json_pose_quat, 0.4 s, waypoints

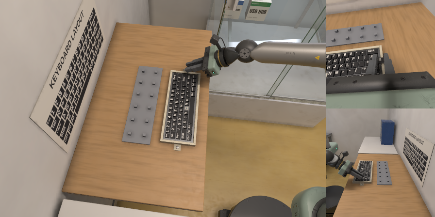R 499 -509 903, 83 -5 -56, -6 -100 0, 15. Base. Camera 514 108 1652, 7 -49 -87, -99 -13 -1
{"arm": {"position": [0.499, -0.509, 0.903], "rotation": [0.013, 0.882, -0.024, 0.471], "gripper": 0.015}, "base": [0.000, 0.000, 0.000]}

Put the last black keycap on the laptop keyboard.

{"arm": {"position": [0.492, -0.403, 0.903], "rotation": [0.006, 0.882, -0.008, 0.472], "gripper": 0.000}}
